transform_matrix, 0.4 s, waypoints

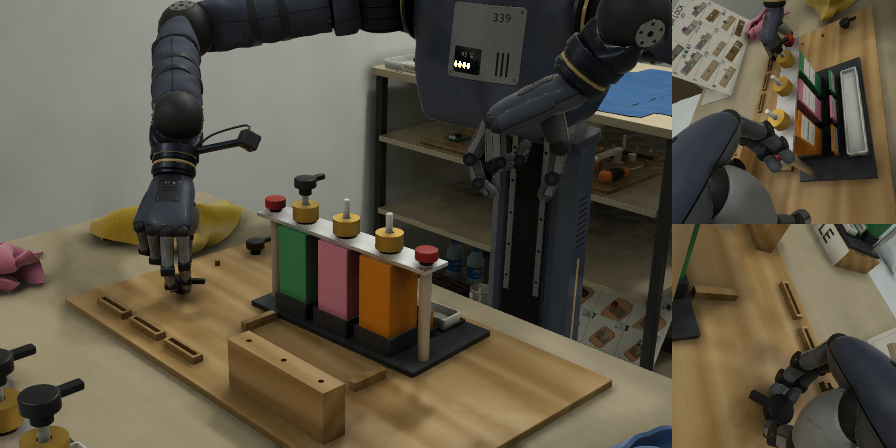R 601 -178 836, 0 0 -100, 82 57 0, 19, tips 15 30 124, 24 64 126, 6 65 125, -10 40 59, -21 40 53. L 500 260 1027, 0 0 -100, -34 94 0, 42, tips 15 -18 124, 24 -75 125, 6 -75 125, -10 -40 66, -21 -39 60. Base. Camera 1445 732 1371, -74 -57 -35, -61 79 0
right matrix: -0.573 0.820 -0.001 0.601 0.820 0.573 0.005 -0.178 0.004 0.002 -1.000 0.836; gripper: 0.019; thumb: 0.015 0.030 0.124; index: 0.024 0.064 0.126; middle: 0.006 0.065 0.125; ring: -0.010 0.040 0.059; little: -0.021 0.040 0.053
left matrix: -0.941 -0.338 -0.004 0.500 -0.338 0.941 0.000 0.260 0.004 0.001 -1.000 1.027; gripper: 0.042; thumb: 0.015 -0.018 0.124; index: 0.024 -0.075 0.125; middle: 0.006 -0.075 0.125; ring: -0.010 -0.040 0.066; little: -0.021 -0.039 0.060
base: 0.000 0.000 0.000

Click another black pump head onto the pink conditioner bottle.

right matrix: -0.573 0.819 0.000 0.601 0.819 0.573 0.005 -0.178 0.004 0.003 -1.000 0.846; gripper: 0.004; thumb: 0.018 0.057 0.114; index: 0.021 0.049 0.120; middle: 0.006 0.053 0.120; ring: -0.010 0.041 0.057; little: -0.021 0.040 0.052
left middle: 0.005 -0.076 0.125
